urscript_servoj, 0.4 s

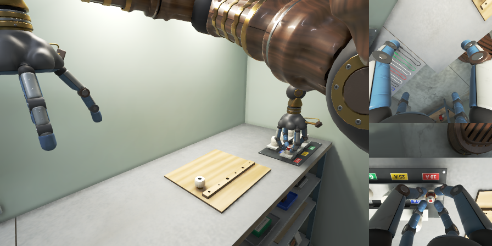R joints 87 105 -119 126 85 -58 -9, 446 -507 64, 0 0 -100, 70 71 0, 34, tips 0 -27 179, 27 0 179, 0 27 179, -27 0 179. L joints -31 108 78 108 -111 -95 10, 578 453 391, 0 0 -100, 0 -100 0, 195, tips 0 110 179, 110 0 179, 0 -110 179, -110 0 179. Torso joints 319. Base. Camera 95 468 501, 74 -61 -30, -65 -76 -5
servoj([1.5236, 1.8281, -2.0784, 2.1998, 1.4804, -1.0137, -0.1533]) # right
rq_move(211) # right
set_thumb([0.000, -0.027, 0.179]) # right
set_index([0.027, 0.000, 0.179]) # right
set_middle([0.000, 0.027, 0.179]) # right
set_ring([-0.027, 0.000, 0.179]) # right
servoj([-0.5411, 1.8914, 1.3678, 1.8853, -1.9379, -1.6555, 0.1774]) # left
rq_move(0) # left
set_thumb([0.000, 0.110, 0.179]) # left
set_index([0.110, 0.000, 0.179]) # left
set_middle([0.000, -0.110, 0.179]) # left
set_ring([-0.110, 0.000, 0.179]) # left
set_torso([0.319])
set_base([0.000, 0.000, 0.0000])

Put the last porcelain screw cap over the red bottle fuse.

servoj([1.5265, 1.8612, -2.0273, 2.2264, 1.5303, -1.0383, -0.1708]) # right
rq_move(183) # right
set_thumb([0.000, -0.038, 0.179]) # right
set_index([0.037, 0.000, 0.179]) # right
set_middle([0.000, 0.037, 0.179]) # right
set_ring([-0.038, 0.000, 0.179]) # right
